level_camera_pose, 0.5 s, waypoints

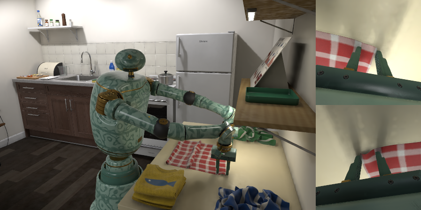R 301 618 979, 0 100 0, -94 0 35, 34. L 402 618 1247, 1 100 0, 94 -1 -35, 34. Base. Camera 1392, -1 27 96, 100 2 0
R575655495500600500406500535034 L601654562501600500594499465034 B500500500

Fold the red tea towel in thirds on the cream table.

R574655495499600500407499536022 L600655562501600501594500465023
